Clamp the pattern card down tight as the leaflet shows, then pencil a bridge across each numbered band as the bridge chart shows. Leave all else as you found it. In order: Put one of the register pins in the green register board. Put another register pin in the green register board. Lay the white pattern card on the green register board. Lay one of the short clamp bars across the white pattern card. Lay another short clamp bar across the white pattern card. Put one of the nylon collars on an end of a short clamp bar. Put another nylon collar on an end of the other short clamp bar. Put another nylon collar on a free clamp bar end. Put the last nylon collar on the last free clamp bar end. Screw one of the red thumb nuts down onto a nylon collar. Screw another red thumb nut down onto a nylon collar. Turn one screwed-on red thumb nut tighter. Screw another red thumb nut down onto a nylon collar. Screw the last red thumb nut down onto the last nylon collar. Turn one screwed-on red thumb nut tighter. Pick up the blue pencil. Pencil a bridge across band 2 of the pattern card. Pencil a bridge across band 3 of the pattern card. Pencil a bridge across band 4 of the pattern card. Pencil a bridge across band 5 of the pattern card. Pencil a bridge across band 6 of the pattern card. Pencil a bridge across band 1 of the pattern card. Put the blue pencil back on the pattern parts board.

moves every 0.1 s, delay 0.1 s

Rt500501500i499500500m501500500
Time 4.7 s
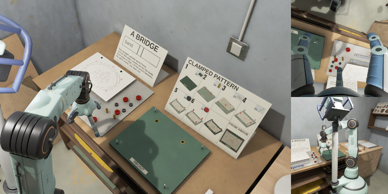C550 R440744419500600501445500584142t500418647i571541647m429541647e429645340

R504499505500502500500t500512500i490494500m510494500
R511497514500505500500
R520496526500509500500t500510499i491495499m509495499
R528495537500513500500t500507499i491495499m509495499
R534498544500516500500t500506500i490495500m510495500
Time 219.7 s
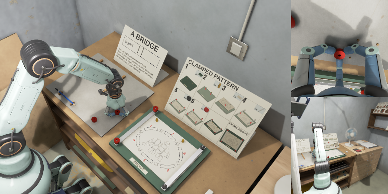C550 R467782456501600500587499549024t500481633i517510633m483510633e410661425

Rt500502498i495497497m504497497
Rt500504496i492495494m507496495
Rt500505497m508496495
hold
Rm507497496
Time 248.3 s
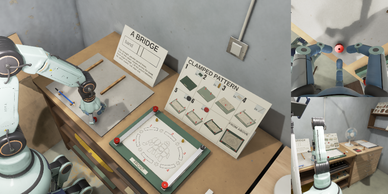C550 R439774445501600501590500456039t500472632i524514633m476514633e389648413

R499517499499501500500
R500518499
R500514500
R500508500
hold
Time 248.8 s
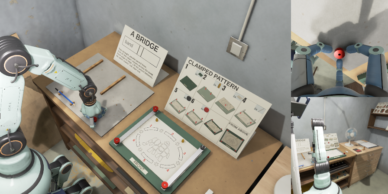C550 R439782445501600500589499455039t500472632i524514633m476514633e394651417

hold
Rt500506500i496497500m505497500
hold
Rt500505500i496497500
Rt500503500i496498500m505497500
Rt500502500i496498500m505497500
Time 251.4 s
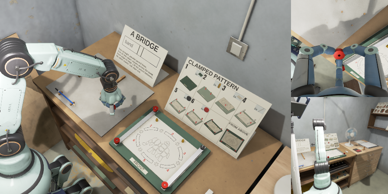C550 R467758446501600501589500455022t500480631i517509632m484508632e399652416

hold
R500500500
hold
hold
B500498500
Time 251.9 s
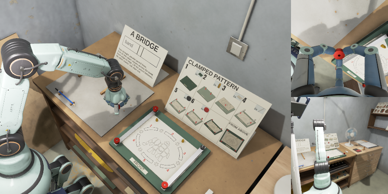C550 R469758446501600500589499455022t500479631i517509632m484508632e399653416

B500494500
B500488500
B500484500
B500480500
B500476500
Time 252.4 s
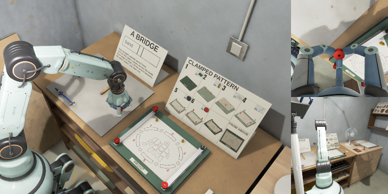C550 R474758441502600500589499455022t500479631i517509632m484508632e404653411

B500472500
B500470500
B500467499
B500465499
B500463500
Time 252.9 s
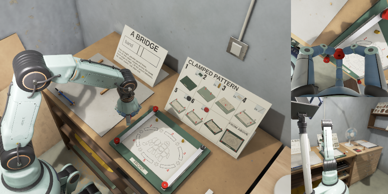C550 R485758429502600500589499455022t500479631i517509632m484508632e416653399

B500462500
B500462500
B500463500
B500464500
B500465499
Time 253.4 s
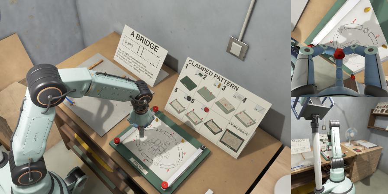C550 R500758414501600500589499455022t500479631i517509632m484508632e430653384

B500467499
B500471500
B501473500
B501477500
B500481500
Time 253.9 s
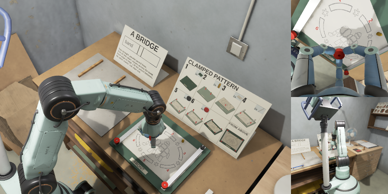C550 R511758403501600501589499454022t500480631i517509632m484508632e441653373

B500485500
B500489500
B500493500
hold
hold
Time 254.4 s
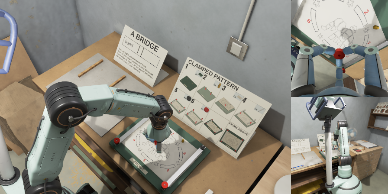C550 R515758399501600501589499454022t500479631i517509632m484508632e445653369

hold
hold
hold
R504499500500492500500
R510499501500484500500
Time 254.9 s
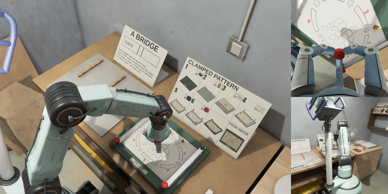C550 R515758399501600500591499459022t500479631i517509632m484508632e445653370

R516498501500475500500
R520497501500467500500
R523496502500460500500
R524497502500458500500
R525497502500457500500
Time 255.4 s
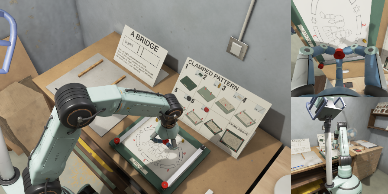C550 R526756400501600501598499521022t500479631i517509632m484508632e452657371

R525497502500457500500
R525497503500456500500
R525497502500457500500
R525498502500457500500
R526500502500456499500
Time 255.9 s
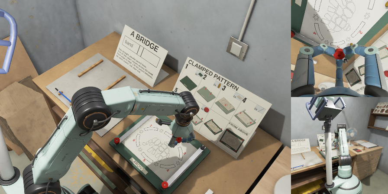C550 R540755401500600500552500585022t500479631i517509632m484508632e463664374

R525501502500457499500
R525502502500457500500
R525502502500456500500
R526503502500456500500
R525503502500457500500
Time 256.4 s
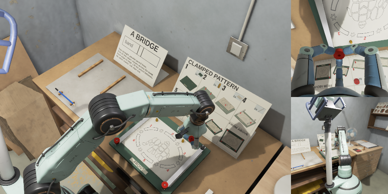C550 R553756402499600499473500596022t500479631i517509632m484508632e474674375

R525503502501457499500
R524504502501457499500
R522505502500457499500
R516511502500456500500
R509516501500458500500
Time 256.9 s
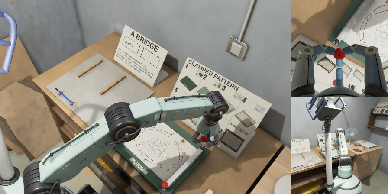C550 R565759403500600499412500547022t500479631i517509632m484508632e483687377

R505519501500460499500
R501519501500465499500
R500515500500473500500i493497496m507495495
R500510500500482500500
R500505500500491500500
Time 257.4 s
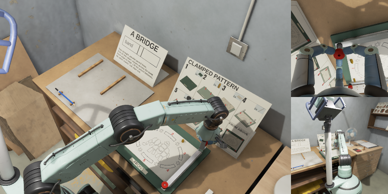C550 R566767404500600499400500491022t500479631i517509632m484508632e485690377

hold
hold
R500501500
R499503500
R498504500501500500500
R498505500
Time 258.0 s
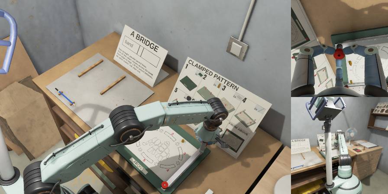C550 R566768404500600499401500489022t500479631i517509632m484508632e485690377

R500505500
R500505501
R500505501
R500506500
R500506500
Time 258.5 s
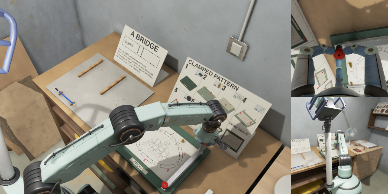C550 R566771404500600500401500489022t500479631i517509632m484508632e485690377

R500505500
hold
hold
R501501500500524500500
R501501500500549500500
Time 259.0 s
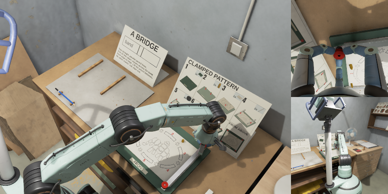C550 R566773404501600500400501493022t500480631i517508632m484508632e485691378

R501501500500560500500t500505498i492497496m508495495
R501501500500559500500
R501501500500560500500
R501501500500561501500
R501501500500560501500
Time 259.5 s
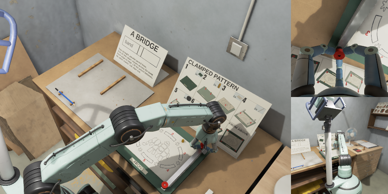C550 R566773404501600500448500586022t500480631i517509632m484508632e486691377

R501501499500560500500
R500501499500560500500
R500501499501559500500
R500501499501560500500
R500501499500560501500
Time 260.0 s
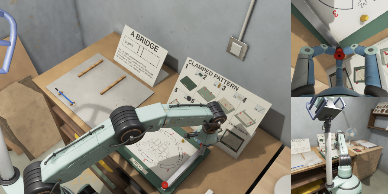C550 R566773404501600501555498584022t500480631i517509632m484508632e485690377

R500501499500559501500
R500501499500559500500
R499501500500560500500
R499501500501560500500
R499501500501560500500
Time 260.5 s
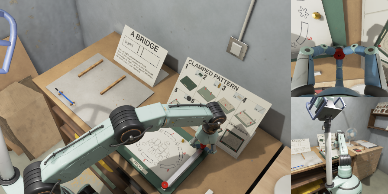C550 R566773404501600501599499488022t500480631i517509632m484509632e485690377

R499501500500560500500
R499501500500560500500
R499501500501560500500
R499501500501560500500
R499501501500560500500
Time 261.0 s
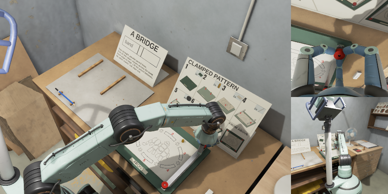C550 R566773404502600501532500405022t500480631i517508632m485508632e485689377

R500501501500560501500
R500501501500560501500t500503499i493498497m505496497
R500501501500559500500t500501500i498499499m502498499
R500501501500552500500t500499500i501500500m499500500
R500501500500511500500t500497500i503501500m498501500
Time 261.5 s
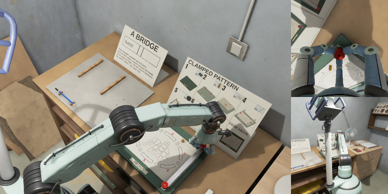C550 R566773404501600500430501429023t500480632i517509632m484509632e485690377

R500502500500465500500
R500501500500444500500
R500500500500440499500
R500500500500440499500
R500499500500440500500
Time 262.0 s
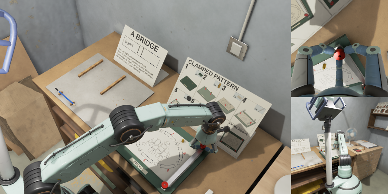C550 R566773404502600500493500400028t500477631i520510632m482510632e485690377

R500499500500440500500i500501500m498501500
R501500499500441500500m498502500
R501500500500441500500
R500500500500441499500i500501500
R500500500500441499500t500500501
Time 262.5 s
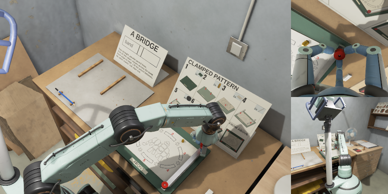C550 R566773404502600501587499450030t500477631i520511632m480511632e485690377

R500500500500440500500
R501500500499440500500
R501500500499441500500
R500500501500441500500
R500500501500440500500
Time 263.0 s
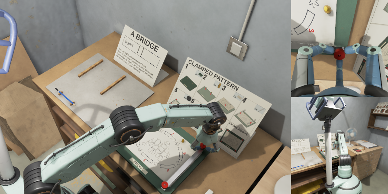C550 R566773404501600501583499555030t500477632i520511632m480512632e486691377

R500500500500440500500
R500500500500441500500
R500500500500441500500
R500500500500440500500
R499500501500440499500
